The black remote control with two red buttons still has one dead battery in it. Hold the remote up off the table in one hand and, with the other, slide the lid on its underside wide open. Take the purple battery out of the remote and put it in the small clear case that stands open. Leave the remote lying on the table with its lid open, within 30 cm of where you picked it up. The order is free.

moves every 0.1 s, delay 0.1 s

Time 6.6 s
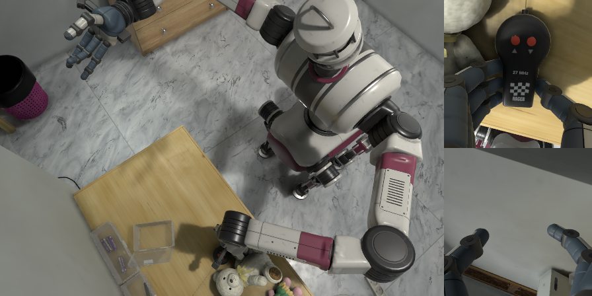C567 R417632366449479416460592501072t500455645i523602629m500544647r477602629e478670483 L509738271499600497420501560036t500529646i523475647m500475647r477475647e587667258

Lt500473490i500514496m500514496r500514496
L500501500t500466484i500519494m500519494r500519494
Lt500467485
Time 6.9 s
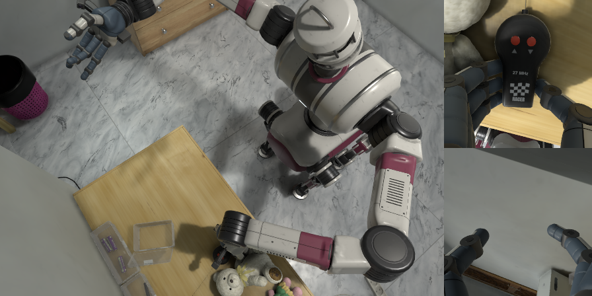C567 R417632366449479416460592501072t500455645i523602629m500544647r477602629e478670483 L509738271498600497420501560034t500527645i523476647m500476647r477476647e587667258

hold
hold
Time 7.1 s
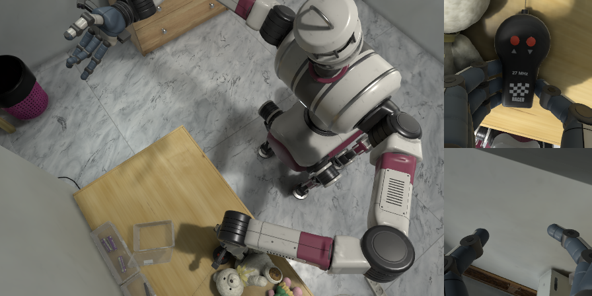C567 R417632366449479416460592501072t500455645i523602629m500544647r477602629e478670483 L509738271498600497420501560033t500526645i523476647m500476647r477476647e587667258

L499486501
L497470502
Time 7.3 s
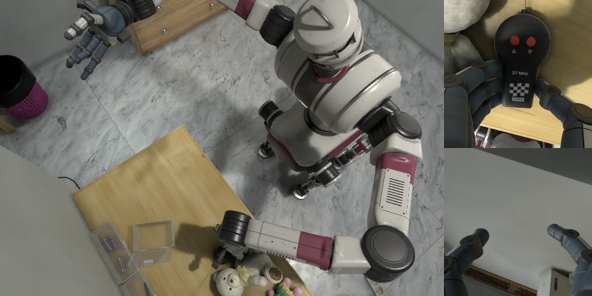C567 R417632366449479416460592501072t500455645i523602629m500544647r477602629e478670483 L509738271499600497420501560033t500526645i523476647m500476647r477476647e587667258

L493454504501499503500
L490445506502497506500
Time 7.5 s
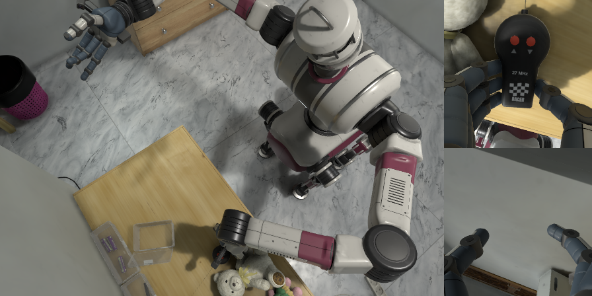C567 R417632366449479416460592501072t500455645i523602629m500544647r477602629e478670483 L508733271498600497420501560033t500526645i523476647m500476647r477476647e587664259

L483443507503494511500
L475446510504492517500
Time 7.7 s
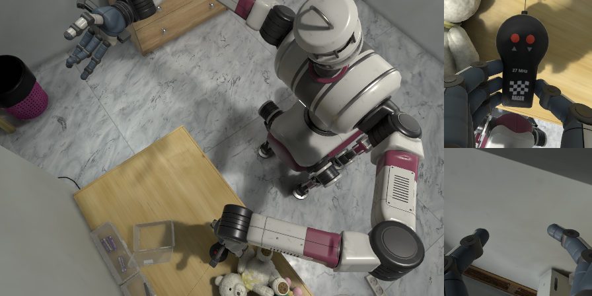C567 R417632366449479416460592501072t500455645i523602629m500544647r477602629e478670483 L506721273494600498419496558033t500526645i523476647m500476647r477476647e588659260

L469457511506492523500
L467469511508492527500e514505493
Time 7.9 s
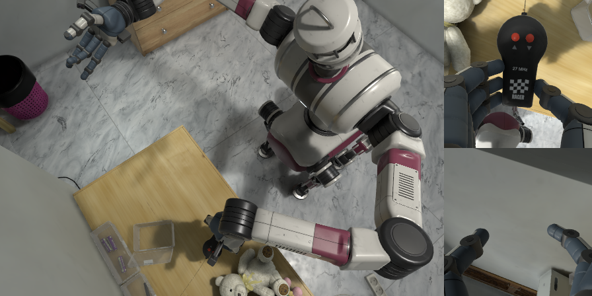C567 R417632366449479416460592501072t500455645i523602629m500544647r477602629e478670483 L501709275482598500417485553033t500526645i523476647m500476647r477476647e589656261

L467478510508494530500
R501500499500500499500 L468481511508496531500
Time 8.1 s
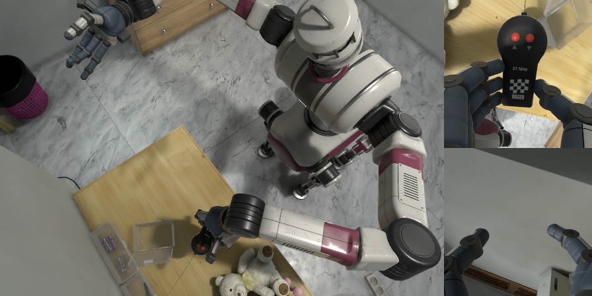C567 R417632366449479416460592501072t500455645i523602629m500544647r477602629e478670483 L493702277464593504418466547033t500526645i523476647m500476647r477476647e592656259

R508499496499500496500 L471481514509498531500
R518499490499500491500 L475481516510500531500
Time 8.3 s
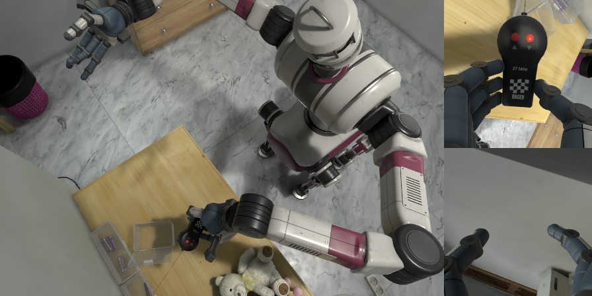C567 R417632366449479416461592501072t500455645i523602629m500544647r477602629e478670483 L486698280444583507427447542033t500526645i523476647m500476647r477476647e595659257

R531498481498500483500 L481480518511502531500
R543498475499499476500e492492484 L486477519512504530500
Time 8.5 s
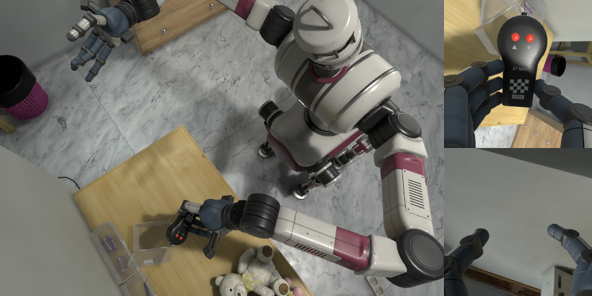C567 R421632364448482417466594500072t500455645i523602629m500544647r477603629e478670482 L480693283427568512440429537033t500526645i523476647m500476647r477476647e598662255

R552497471501497473500e489488478 L492474521512506530500
R554499469503496471500e488482472 L496474522513507530500
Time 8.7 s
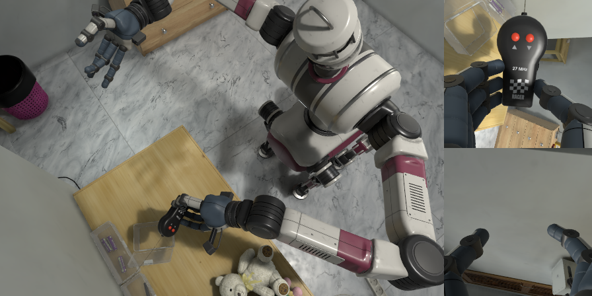C567 R430631359446489417483598499072t500455645i523602629m500544647r477602629e476668480 L476687287415549519458415532033t500526645i523476647m500476647r477476647e602667254

R556497468506495471500e488475465 L503472523514507529500
R555499468509494471500e488476459 L509472523515508528500
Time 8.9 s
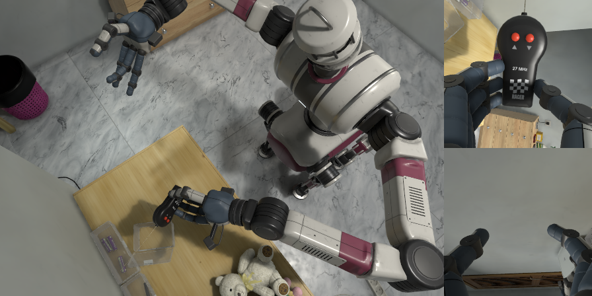C567 R441631352448502415504600500072t500455645i523602629m500544647r477602629e474664474 L475681292408528527479406525033t500526645i523476647m500476647r477476647e604672252

R553500467511492472500e490475455 L514472521515509528500
R553499468513491473500e492476449 L518472518516510528500
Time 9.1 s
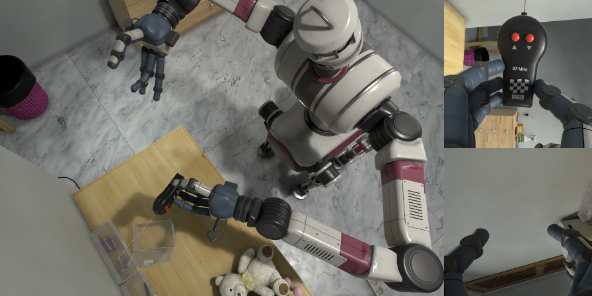C567 R453631346453518413525597507072t500455645i523602629m500544647r477602629e471659465 L477674297406506534500401516033t500526645i523476647m500476647r477476647e606681251

R553499469515490475500e496474448 L524471514516509527500
R551501469516489476500e501475449 L527472510516509527500
